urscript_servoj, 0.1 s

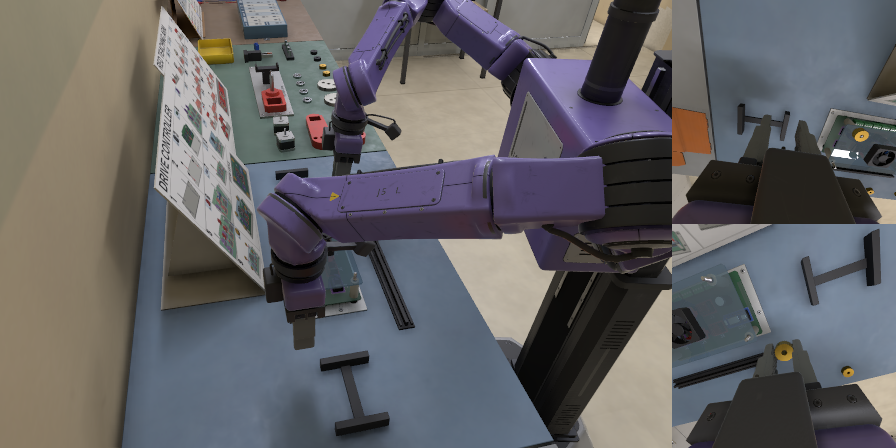R joints 122 31 62 109 -48 -84 87, 469 -85 107, 10 0 -99, 10 -99 1, 25. L joints 147 38 21 97 -25 -79 58, 520 319 131, 0 0 -100, 24 -97 0, 36. Torso joints 656. Base. Camera 478 766 696, 0 -77 -64, -100 -2 3
servoj([2.1362, 0.5445, 1.0844, 1.8987, -0.8296, -1.4662, 1.5222]) # right
rq_move(187) # right
servoj([2.5728, 0.6698, 0.3596, 1.6864, -0.4404, -1.3749, 1.0129]) # left
rq_move(157) # left
set_torso([0.656])
set_base([0.000, 0.000, 0.0000])

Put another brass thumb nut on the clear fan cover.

servoj([2.0719, 0.4002, 1.1482, 1.7720, -0.8153, -1.4655, 1.4382]) # right
rq_move(255) # right
servoj([2.5720, 0.6672, 0.3595, 1.6857, -0.4408, -1.3754, 1.0142]) # left
set_base([0.000, 0.000, 0.0001])
